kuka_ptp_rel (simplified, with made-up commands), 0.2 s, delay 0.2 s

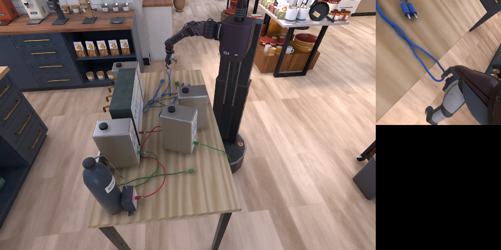R joints 109 140 -138 51 101 -49 -31, -159 -575 898, -35 44 -83, 46 -69 -56, 48, tips 13 2 99, 13 88 98, 5 37 64, -9 35 54, -18 33 50. Torso joints 835. Base. Camera 1309 255 1830, -64 -30 -71, -42 91 0

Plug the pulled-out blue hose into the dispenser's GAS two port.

PTP_REL {A1 -3.39, A2 0.29, A3 2.09, A4 2.90, A5 0.37, A6 -1.05, A7 1.43}
GRIP(42.0)
SET_ring({ring_x 0.0, ring_y -0.5, ring_z 0.9})
